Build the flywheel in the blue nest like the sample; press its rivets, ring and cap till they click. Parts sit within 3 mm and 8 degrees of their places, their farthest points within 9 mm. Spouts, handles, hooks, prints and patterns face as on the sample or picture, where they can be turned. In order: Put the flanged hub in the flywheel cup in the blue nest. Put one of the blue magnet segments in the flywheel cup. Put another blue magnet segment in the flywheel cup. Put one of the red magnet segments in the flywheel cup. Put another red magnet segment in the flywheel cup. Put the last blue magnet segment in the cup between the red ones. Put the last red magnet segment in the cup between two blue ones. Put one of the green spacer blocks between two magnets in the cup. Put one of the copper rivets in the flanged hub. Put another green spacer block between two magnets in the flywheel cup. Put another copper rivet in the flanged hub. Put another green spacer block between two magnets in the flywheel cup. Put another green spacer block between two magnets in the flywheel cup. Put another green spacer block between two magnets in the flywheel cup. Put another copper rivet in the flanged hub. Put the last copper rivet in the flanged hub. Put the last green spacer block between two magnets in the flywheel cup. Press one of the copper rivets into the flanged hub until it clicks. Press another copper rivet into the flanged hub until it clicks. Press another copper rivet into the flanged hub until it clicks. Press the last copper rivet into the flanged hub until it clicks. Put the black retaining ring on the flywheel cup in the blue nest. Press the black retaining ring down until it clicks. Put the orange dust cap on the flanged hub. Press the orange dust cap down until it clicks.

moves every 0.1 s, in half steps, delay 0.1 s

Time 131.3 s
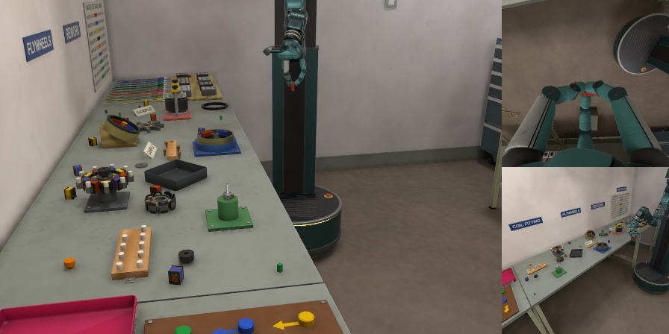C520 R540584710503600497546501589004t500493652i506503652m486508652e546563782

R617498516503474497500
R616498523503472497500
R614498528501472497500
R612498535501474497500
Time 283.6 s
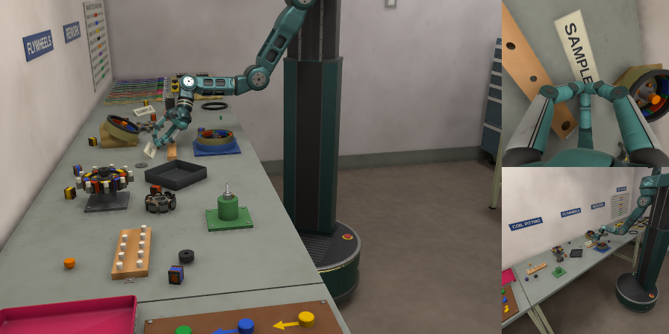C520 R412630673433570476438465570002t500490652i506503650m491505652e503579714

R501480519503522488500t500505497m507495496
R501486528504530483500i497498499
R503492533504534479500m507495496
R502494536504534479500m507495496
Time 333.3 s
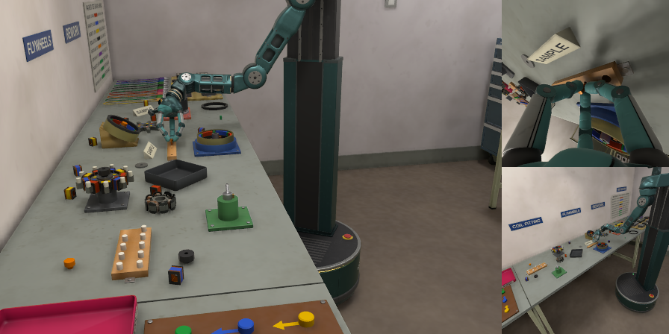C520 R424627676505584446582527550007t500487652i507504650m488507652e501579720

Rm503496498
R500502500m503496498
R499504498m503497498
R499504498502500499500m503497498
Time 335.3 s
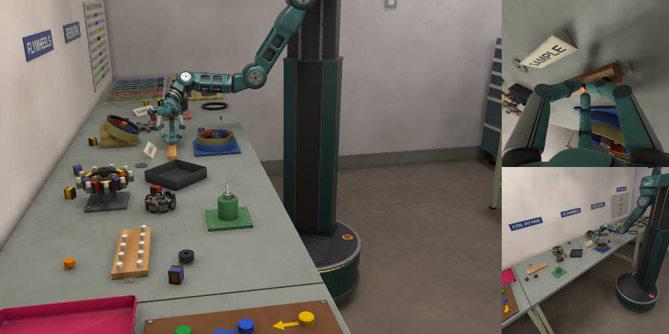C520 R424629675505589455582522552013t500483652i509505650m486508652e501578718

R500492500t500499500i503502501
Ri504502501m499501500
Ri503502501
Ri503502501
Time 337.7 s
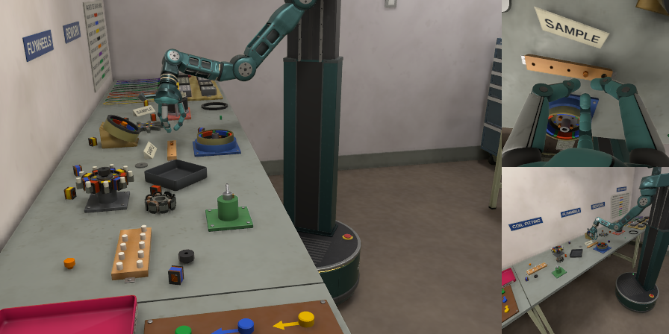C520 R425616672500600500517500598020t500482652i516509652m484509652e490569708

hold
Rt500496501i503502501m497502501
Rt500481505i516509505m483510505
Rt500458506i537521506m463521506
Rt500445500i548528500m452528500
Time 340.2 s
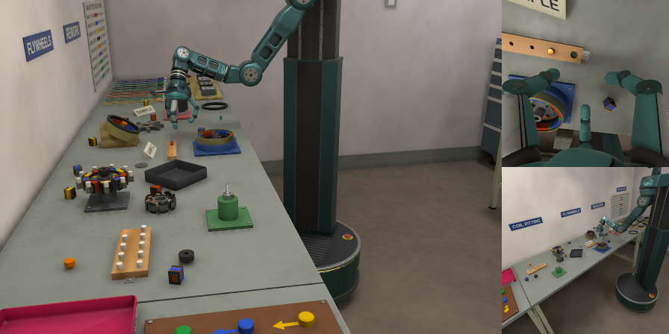C520 R431616692500600500519500598070t500449653i535520648m467519645e497576718

Rt500512492i490494491m509495494
Rt500512488i491495495m509495498
Rt500512488i492495499m505497500
Rt500510492i495497500m504497500 B504500501
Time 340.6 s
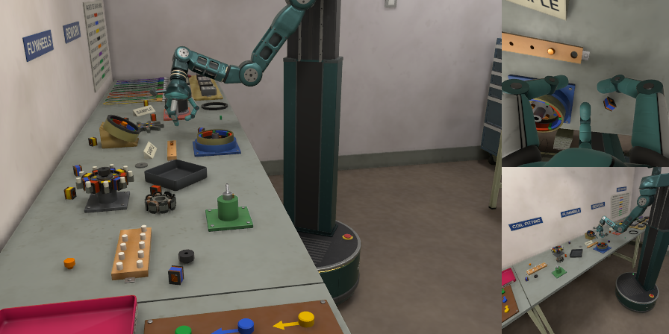C520 R431616692500600500519500598041t500464643i523513637m479512637e497576718

Rt500508496i496497500m504498500 B517500502
Rt500506499i497498500 B533500504
Rt500505500 B543500506
Rt500504500 B542500506
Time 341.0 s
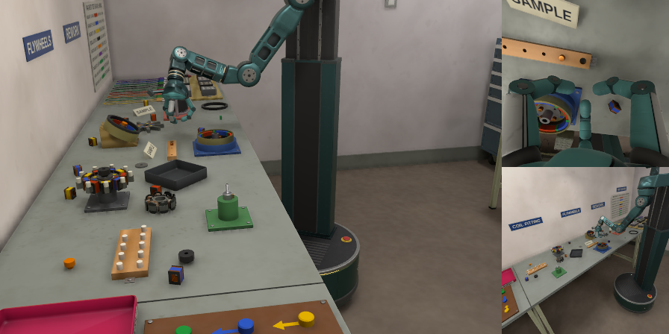C520 R428615684500600499518501598027t500475637i518510637m483510637e495576711

Rt500503499i498499499m502499499 B531500505
Rt500508496i491495494m509495494
Rt500501499i498499499m501499499
Rt500505497i493496496m506496496
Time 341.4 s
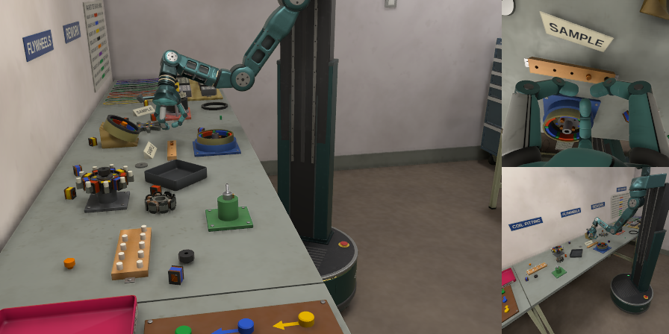C520 R424616670500600501517499599015t500481635i513507634m488507634e490576698

Rt500499502i504503503m495503503
hold
hold
hold
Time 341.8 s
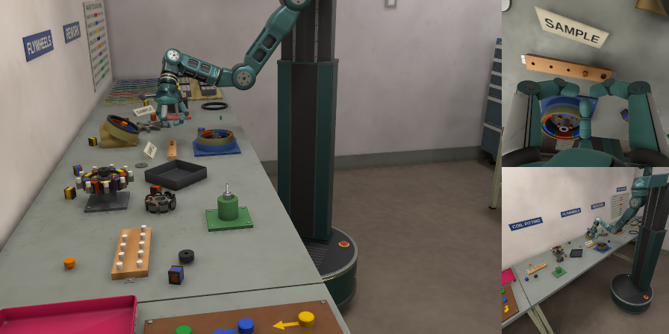C520 R425616672500600500517500599020t500481636i515509636m484509636e491576699

hold
hold
hold
R499504498
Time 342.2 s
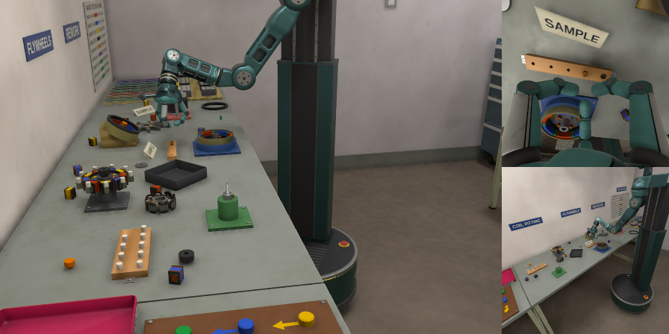C520 R425615673500600500517500599022t500480636i516509636m483510636e491576699

R503518497
R507534497
R507540497
R505538496
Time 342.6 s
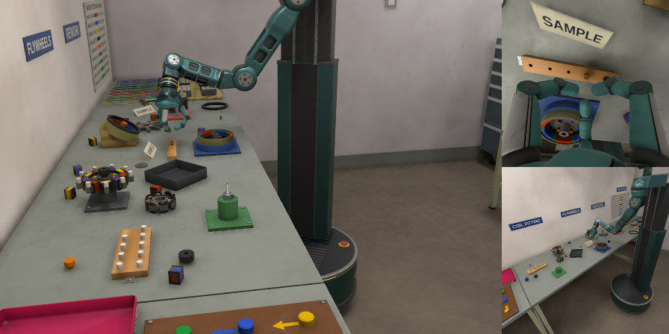C520 R425620672500600500517500599022t500480636i516509636m483510636e492576699

R503524497
hold
hold
hold
hold
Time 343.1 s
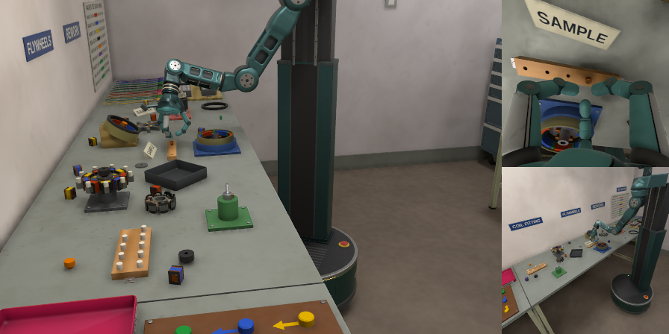C520 R426624671500600500517500599022t500480636i516509636m483510636e493577699

R502514495
R502528490502500499500
R501534491
R500528496
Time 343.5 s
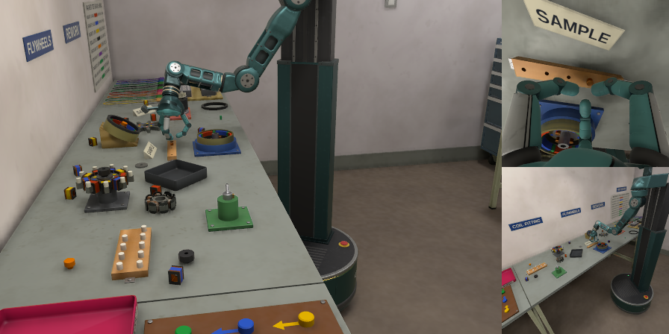C520 R426627671500600500517500599022t500480636i516509636m483510636e494578699

R500520500
R501514502
hold
hold
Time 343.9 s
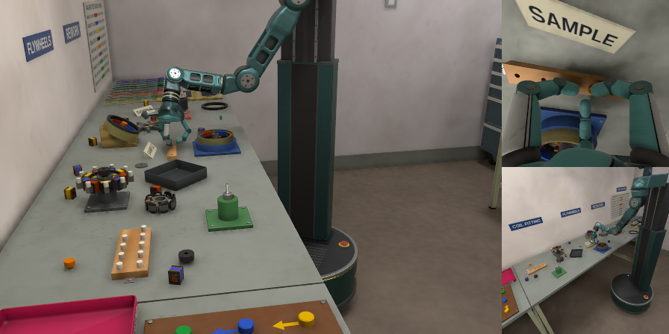C520 R426631670500600501517499599021t500480636i516509635m483510636e494578698

Ri502501502
hold
Ri502501503
Ri503502503
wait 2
R499506498t500505500i498499502m504498500
R498508496i497498502
Rt500505500m504498500
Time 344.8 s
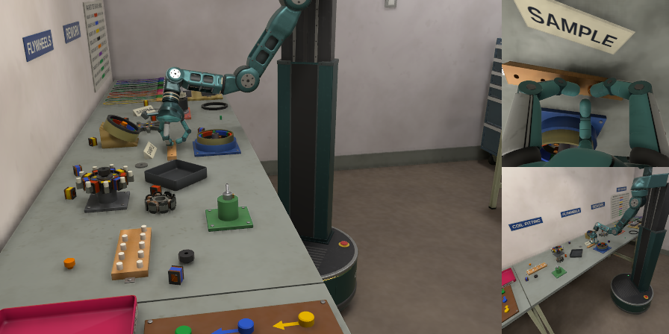C520 R426632670500600501517499599017t500483637i514508635m485509636e494578698

Rt500504500i498499502m504498500
Rt500499500i502501502m501500500
Rt500502498i499499500m503498498
Rt500504497i496498499m505497496
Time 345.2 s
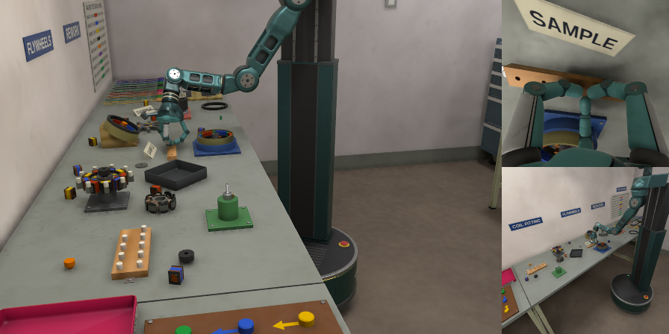C520 R425632670500600501517500599010t500486636i511506634m488507636e493577698

Rt500505497i495497498m507496496
Rm505497497
Rt500502499i496498499
Rt500502500m502499499
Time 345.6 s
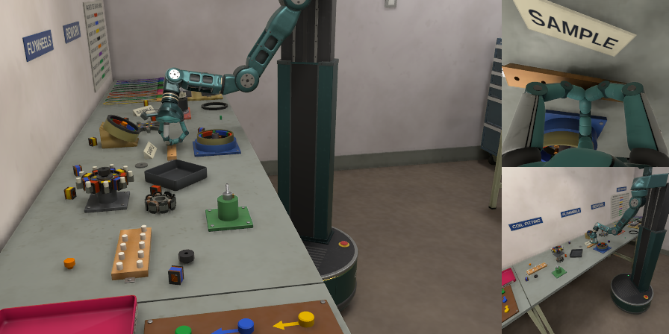C520 R425632670500600501517500599001t500491633i508504632m493504633e493577698

Rt500501501i499500502m500500501
Rt500499502i501501503m499501502
Rt500498502i503502504m497502503
Ri504502505
hold
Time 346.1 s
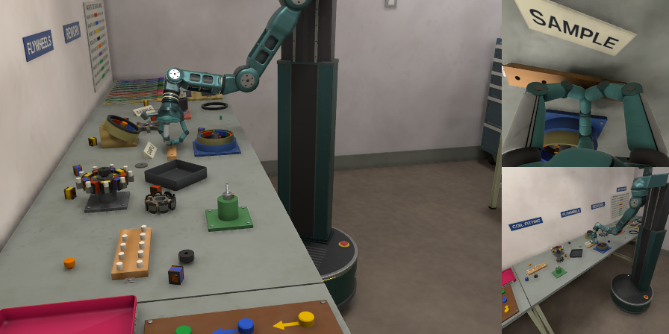C520 R426632670500600500517500599002t500490635i507504633m492505635e494577698

Ri505503506
hold
Ri506503506
R501506502i506504507
Ri507504507
Ri507504507
Ri508504507
Rt500497500i511506507m498501500
R501502502t500491501i517510507m493504501
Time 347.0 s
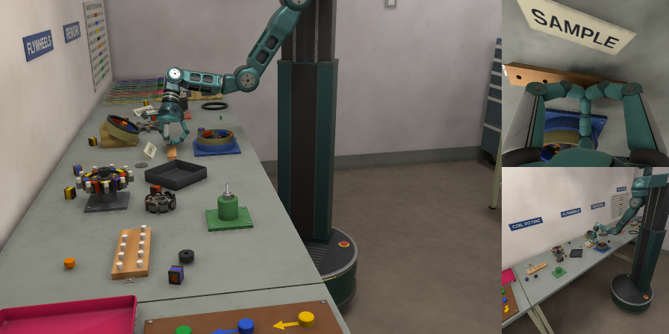C520 R426631669500600500517500599004t500489636i508505635m490506636e494577698

R499496503i518511506m493504500
R499492507t500495500i517510505m495503500
R497490512
R494492516i501501500
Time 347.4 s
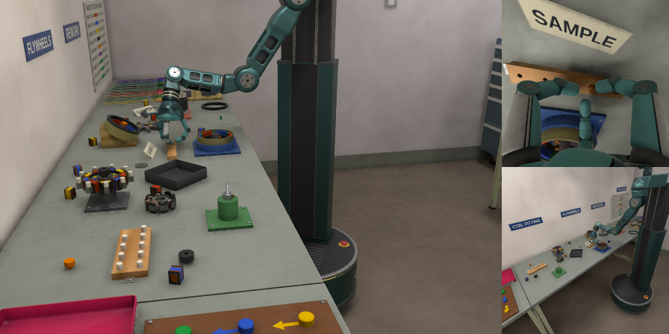C520 R426630670500600501517499599028t500481637i525514640m484509636e493577698

R494496516i493496497
R496500510i491495496
Ri493496497
R498500501498500501500
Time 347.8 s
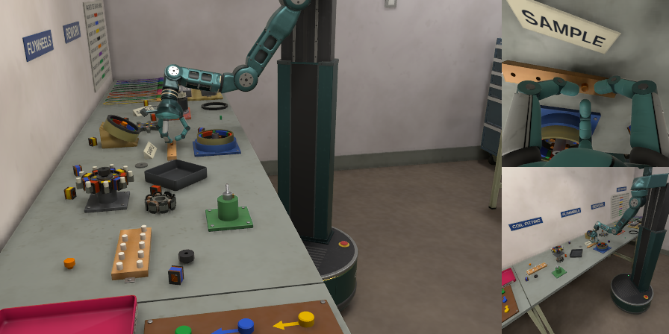C520 R425629673500600500517499599024t500481636i520511638m483510636e493577699

hold
hold
hold
R502506499
R501512497
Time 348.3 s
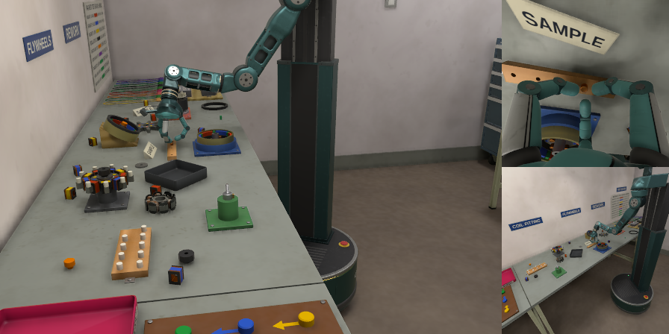C520 R424629673500600500517500599023t500481636i517510637m483510636e493577700

R501514497
R499510498
hold
R500502500
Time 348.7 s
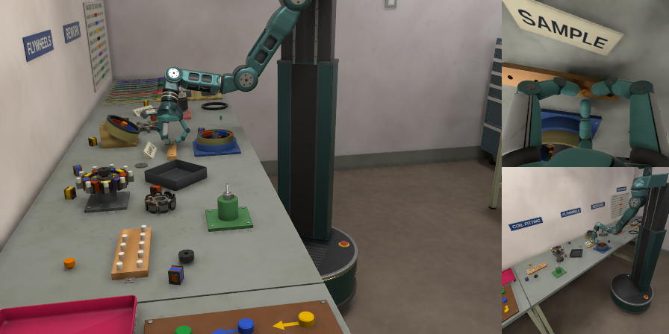C520 R425632672500600500517500599023t500481636i517510637m483510636e493577699

hold
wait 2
Rt500504500i495497499m504498500
hold
Rt500504500i495497500m504498500
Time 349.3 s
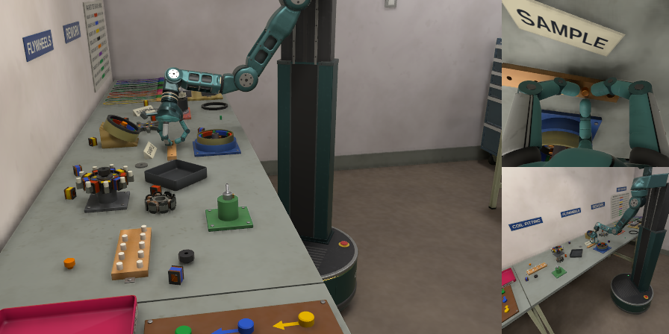C520 R424632672500600500517500599018t500483636i515509637m485509636e493577699

Rt500504500i496498500m504498500
Rt500504500m504498500
Rt500500499i498499499m502499499
Rt500502498i496497497m504498497
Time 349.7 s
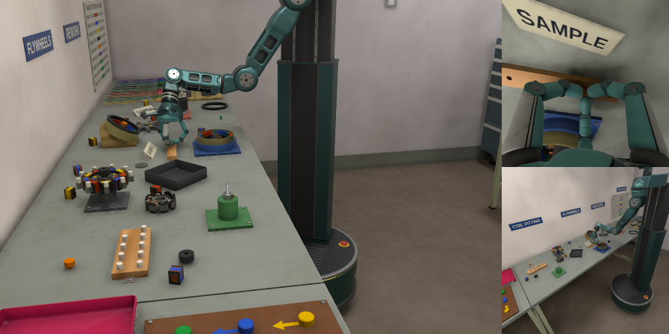C520 R424632672500600500517500599008t500487636i511506636m489506636e493577699

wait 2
Rt500502499i497498498m503498498
Ri496498498
Rt500503499m504498498
hold
R500488500
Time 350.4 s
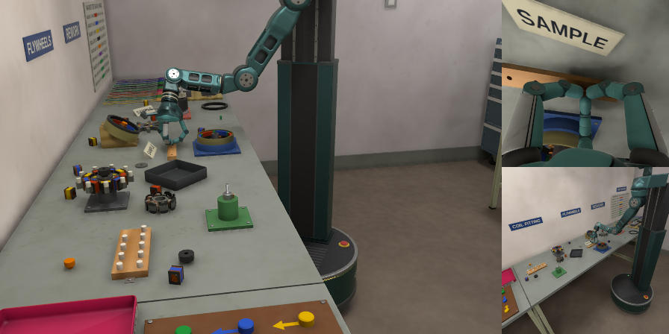C520 R424632672500600500517500599007t500487635i509505636m490506635e493577699

R500466500i496498497m504498497
R515440500503500501500t500503498
R542422502503498503500i495497497
R574428501503496503500i495497496m505497496
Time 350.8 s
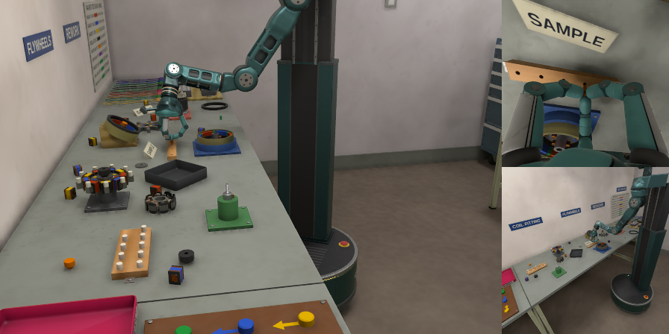C520 R425625673500600500517500599006t500487636i509505636m490506636e493577699

R597450503504494505500t500504498i494497496
R611474505504494505500t500504497
R618492507506494504500
R604504506506494504500
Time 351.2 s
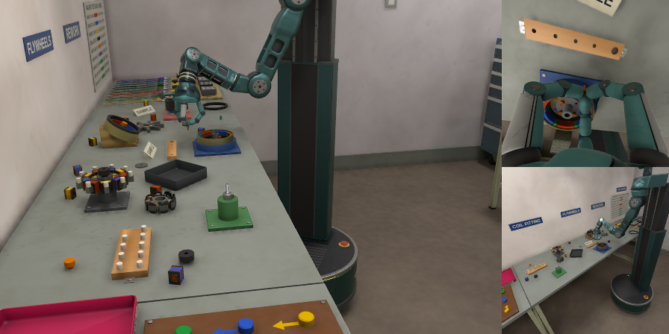C520 R443614673495600503514498599006t500487636i509505636m490506636e507585700

R578512504
R545512503503498501500
R518508501
hold
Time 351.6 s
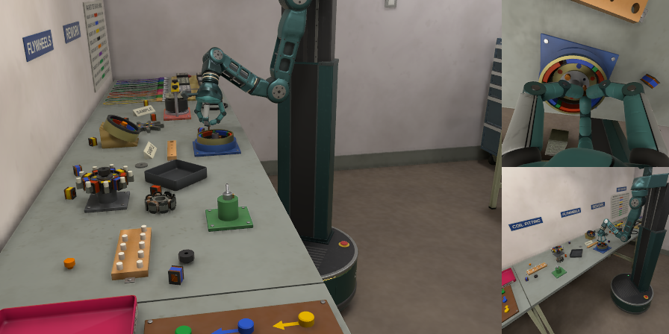C520 R460616674493600505511495599006t500487636i509505636m490506636e522589702

hold
hold
hold
R502514504499498498500
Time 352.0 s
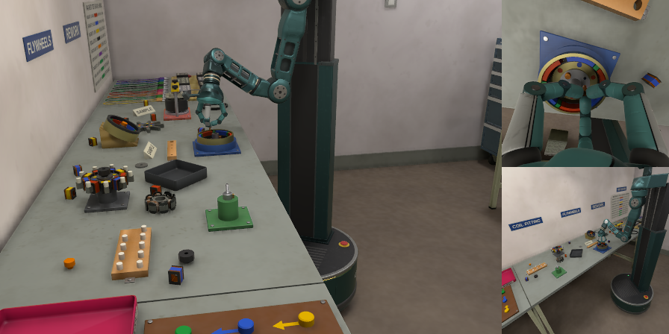C520 R460616674493600506511495599006t500487636i509505636m490506636e523589702

R500528506
R500534506
R501530502
R500522500499500503500
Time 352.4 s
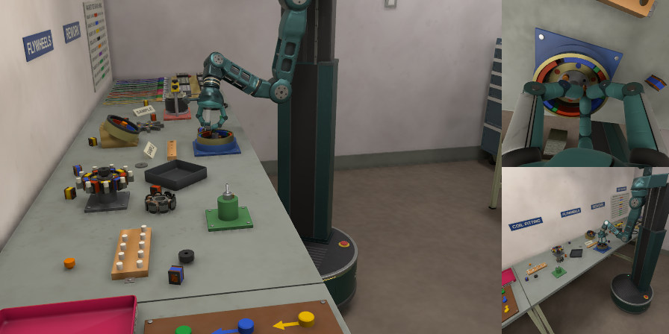C520 R460621675494600505510495599006t500487636i509505636m490506636e524590703

R500514500
hold
R500502500
hold
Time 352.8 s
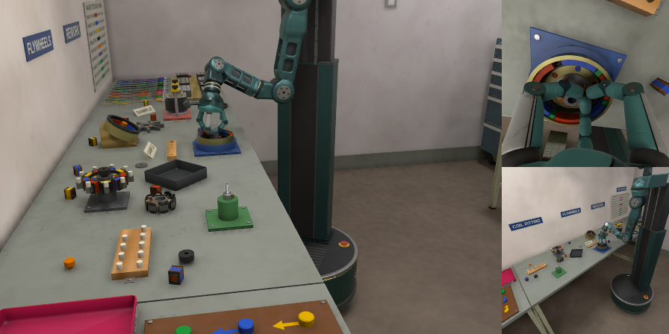C520 R460624675493600505510496599006t500487636i509505636m490506636e526590703

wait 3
R501502497
R501506497
R500510500
hold
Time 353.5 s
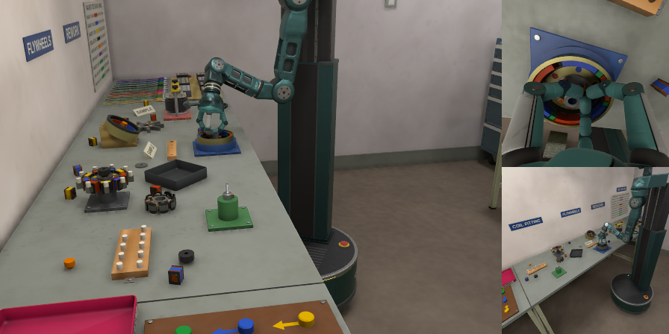C520 R460625675493600505510496599006t500487636i509505636m490506636e526590703

hold
R502500499
hold
Rt500503498i495498497m504497497
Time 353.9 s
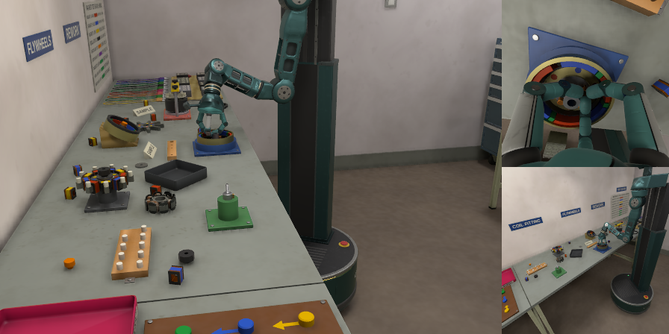C520 R460625675493600505510496599006t500487636i509505636m490506636e527590703

Rt500501499i498499499m501499499
Rt500499500i501500500m499500500
Rt500498500i501501500m499501500
Rt500497500i502501500m498501500
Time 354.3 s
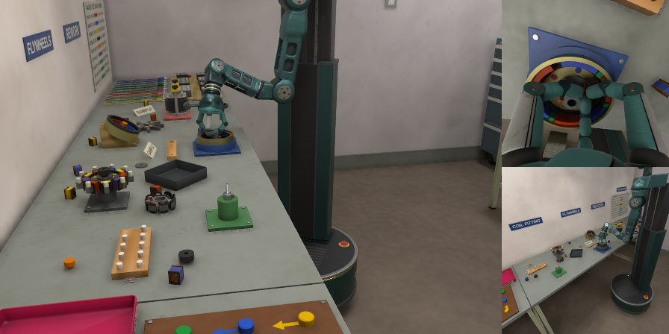C520 R460625675493600505510496599007t500487635i509505636m490506636e527590703

Rt500497500i503502500m497502500
Ri502501500m498501500
Rt500498500
hold
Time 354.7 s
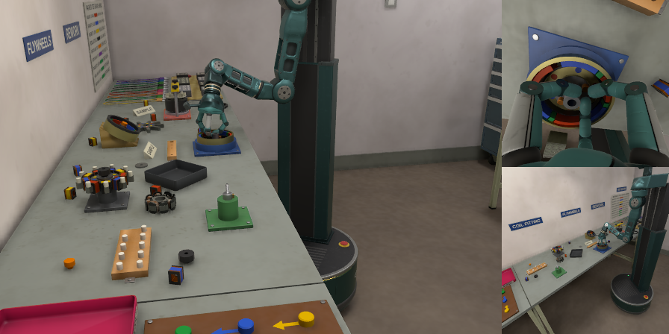C520 R460625675493600505510496599012t500484635i512507636m487507636e527590703

hold
R499480503t500495501i505503500m496502500
R497462508499502498500t500494501
R482458536499508498500t500495501m496502501
R469468565498512496500t500500501i502501501
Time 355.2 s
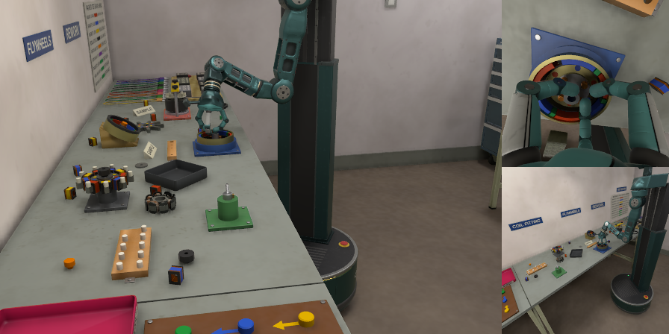C520 R460622676493600505510496599020t500479636i515509636m485509636e525590703

R462482585497516497500t500502500
R462496594497518497500
R464504595497518497500
R467508596498518496500
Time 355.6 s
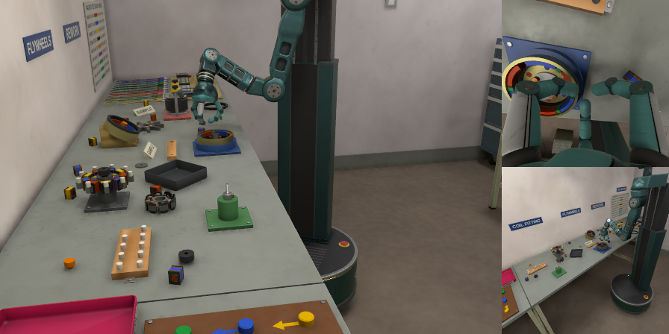C520 R453617691495600503521498598023t500480636i517510637m483510637e519589706

R469512596498516496500
R473514596498516496500
R476516597498516496500
R479516594499516498500
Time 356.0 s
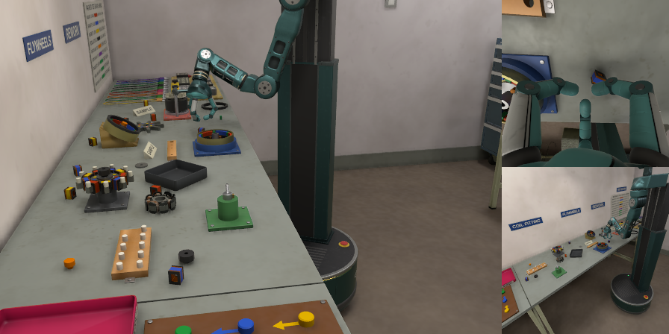C520 R447620711499600501532500595023t500480636i517510637m483510637e513587713

R484512576499514498500
R490508554499510498500
R495504528
hold
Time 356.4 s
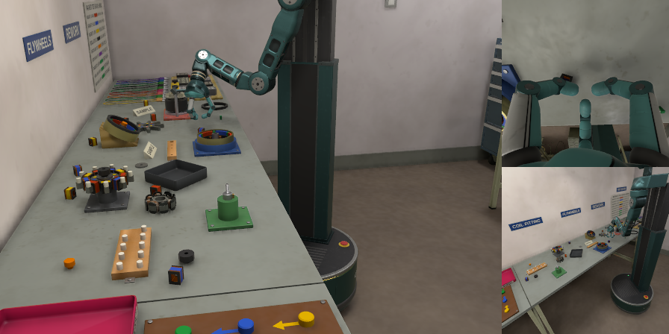C520 R444622728501600499541501591023t500480636i517510637m483510637e509584719

hold
hold
hold
hold
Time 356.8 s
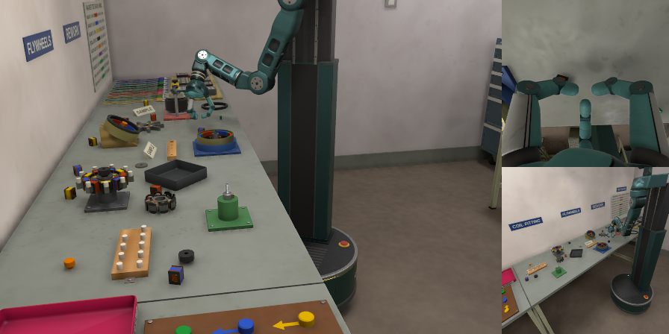C520 R444623729501600499542500591023t500480636i517510637m483510637e508584720

B492500500
B480500500
B464500499
B452500498
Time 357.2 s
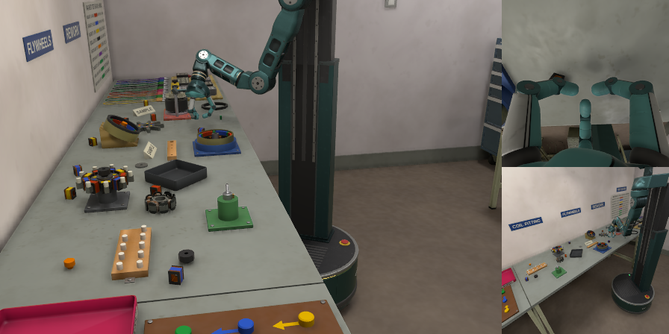C520 R445623732501600500541500591023t500480636i517510637m483510637e510584723

B443500498
B438500498
B436500498
B439500499
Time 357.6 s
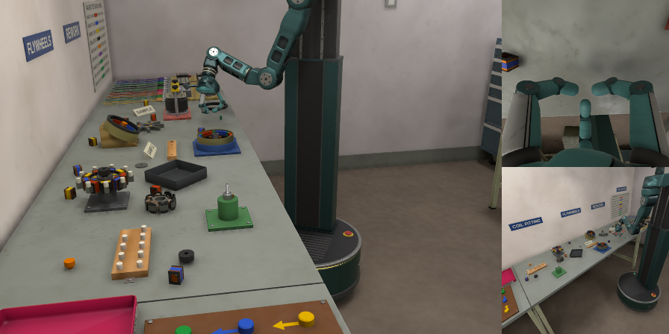C520 R454623756501600500542500591023t500480636i517510637m483510637e518584743

B446500499
B456500500
B468500500
B483500500
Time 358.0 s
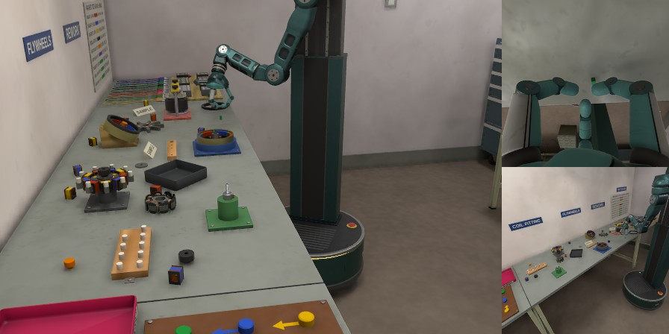C520 R462622776500600499542501591023t500480636i517510637m483510637e526584765

hold
hold
hold
hold
